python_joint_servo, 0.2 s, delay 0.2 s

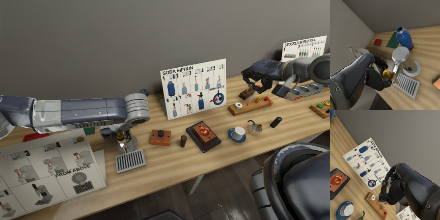R joints 107 85 -71 109 89 -58 -17, 421 -458 376, 27 -20 -94, 94 27 21, 9, tips 17 29 107, 18 62 108, 6 45 64, -10 42 58, -22 41 52. L joints 7 95 -104 95 70 -105 141, 449 55 235, 0 1 -100, -60 -80 0, 35, tips 15 -22 125, 23 -72 125, 7 -72 126, -10 -40 66, -22 -40 58. Torso joints 667. Base. Head -17 49. Camera 108 -25 726, 63 -20 -75, -30 -95 0
right.servo_j([1.860, 1.478, -1.246, 1.910, 1.556, -1.011, -0.305])
right.gripper.move(0.009)
right.move_thumb(0.017, 0.029, 0.107)
right.move_index(0.018, 0.062, 0.108)
right.move_middle(0.006, 0.045, 0.064)
right.move_ring(-0.010, 0.042, 0.058)
right.move_little(-0.022, 0.041, 0.052)
left.servo_j([0.117, 1.655, -1.813, 1.662, 1.230, -1.833, 2.454])
left.gripper.move(0.035)
left.move_thumb(0.015, -0.022, 0.125)
left.move_index(0.023, -0.072, 0.125)
left.move_middle(0.007, -0.072, 0.126)
left.move_ring(-0.010, -0.040, 0.066)
left.move_little(-0.022, -0.040, 0.058)
torso.move(0.667)
base.move(0.000, 0.000, 0.000)
head.move(-0.302, 0.849)

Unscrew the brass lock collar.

right.servo_j([1.860, 1.481, -1.244, 1.911, 1.557, -1.012, -0.303])
right.gripper.move(0.005)
right.move_thumb(0.017, 0.031, 0.105)
right.move_index(0.019, 0.057, 0.106)
right.move_little(-0.021, 0.041, 0.052)
left.servo_j([0.314, 1.741, -1.873, 1.925, 1.013, -1.475, 2.018])
left.move_middle(0.007, -0.072, 0.125)
left.move_ring(-0.010, -0.040, 0.065)
left.move_little(-0.021, -0.039, 0.060)
head.move(-0.299, 0.848)
